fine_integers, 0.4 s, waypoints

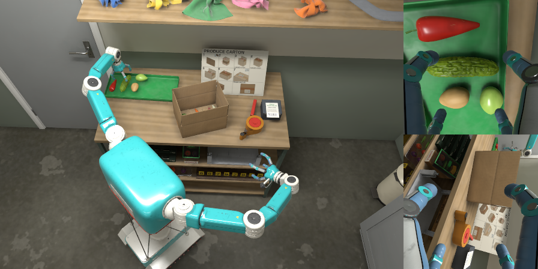R 519 -319 166, -1 93 -37, 69 28 67, 110, tips 0 -62 123, 62 0 123, 0 62 123, -62 0 124. L 378 752 110, 11 9 -99, 14 98 11, 106, tips 0 59 123, 59 0 124, 0 -60 123, -59 0 123. Base. Camera -206 -681 1642, 36 40 -84, 74 -67 0
51942,-31945,16591,-8488,-21330,-14368,11048,0,-6175,12332,6156,0,12292,0,6213,12302,-6185,0,12351,37811,75158,11018,2176,30219,1506,10597,0,5944,12346,5917,0,12358,0,-5993,12308,-5930,0,12319,0,0,0

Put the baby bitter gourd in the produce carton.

51962,-31938,16577,-8491,-21326,-14363,11056,0,-6206,12312,6161,0,12285,0,6197,12303,-6179,0,12357,37629,74883,6391,3011,30128,1465,9485,0,5444,12346,5398,0,12356,0,-5303,12305,-5249,0,12316,2,0,1
